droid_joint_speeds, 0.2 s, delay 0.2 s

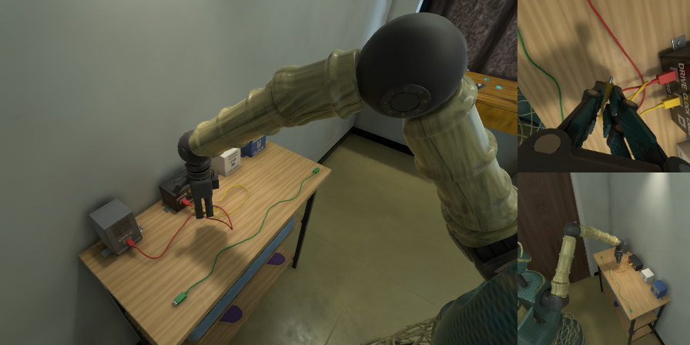R joints 139 -1 -34 98 30 -51 -52, 715 -499 889, 0 1 -100, 10 -99 -1, 10. Torso joints 485. Base. Camera 668 58 1511, -15 -74 -65, -99 16 5

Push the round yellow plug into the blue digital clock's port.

[0.03, 0.14, -0.30, 0.15, 0.08, 0.03, 0.25, 1.00, 0.003, 0.000, 0.000, 0.00]
